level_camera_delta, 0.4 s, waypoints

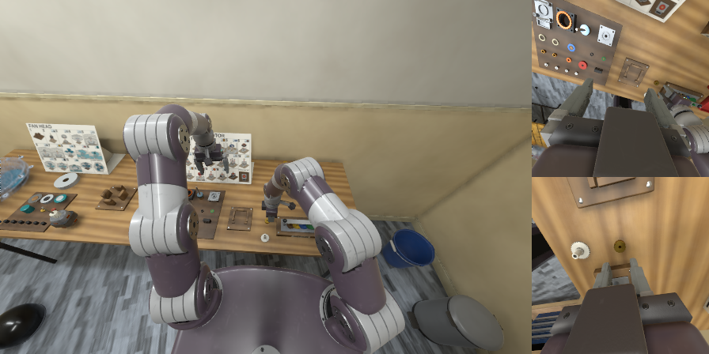R 27 790 413, -1 100 1, 6 -1 100, 34. L -215 556 504, 0 100 0, 100 0 9, 94. Base. Camera 861, 0 77 64, 100 0 0

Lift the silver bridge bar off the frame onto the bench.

R608452481500500499500 L501500500500500500500 B500500500
